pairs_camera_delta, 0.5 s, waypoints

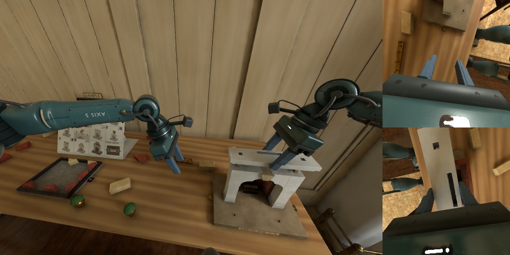R 240 91 387, -34 78 52, 13 -51 85, 56. L -44 121 425, 34 83 45, -13 52 -85, 45. Base. Camera 533, 0 -85 -52

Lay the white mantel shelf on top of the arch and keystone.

R: position x=+0 y=+10 z=+7 rotation rx=+0.2 ry=+0.6 rz=+0.1 grip=-10 | L: position x=+0 y=+0 z=+0 rotation rx=-0.3 ry=-0.8 rz=-0.1 | base forward=+0 left=+0 turn_left=+0.0
